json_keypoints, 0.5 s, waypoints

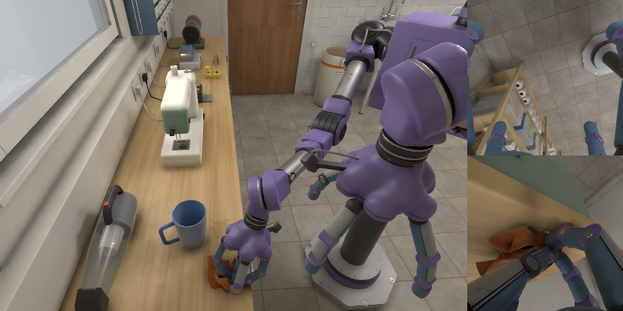R 862 -139 17, 44 4 -89, 71 59 38, 0, tips 0 13 171, 15 0 172, 1 31 175, -17 -1 168. L 765 72 341, 0 0 -100, -24 -97 0, 195, tips 0 110 179, 110 0 179, 0 -110 179, -110 0 179. Camera 1115 112 748, -55 -54 -64, -70 71 -1
{"right": {"points": [809.1, -144.6, 124.7, 855.3, -145.1, 13.5, 869.5, -133.4, 21.2], "thumb": [0.0, 13.4, 171.5], "index": [14.7, -0.2, 172.3], "middle": [1.1, 31.1, 175.3], "ring": [-16.7, -0.5, 167.5]}, "left": {"points": [765.2, 71.9, 460.9, 739.0, -32.9, 341.2, 790.9, 176.1, 340.6], "thumb": [0.0, 109.8, 178.8], "index": [109.9, 0.0, 178.8], "middle": [0.0, -109.9, 178.8], "ring": [-109.9, 0.0, 178.8]}}

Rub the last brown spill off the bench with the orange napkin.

{"right": {"points": [822.7, -190.1, 122.6, 870.1, -190.4, 11.9, 884.2, -178.6, 19.8], "thumb": [0.0, 23.7, 164.1], "index": [-5.3, -0.1, 159.4], "middle": [0.1, 5.7, 161.3], "ring": [-14.4, -0.3, 166.4]}, "left": {"points": [765.7, 71.8, 460.6, 739.4, -33.1, 341.0, 791.3, 175.9, 340.1]}}
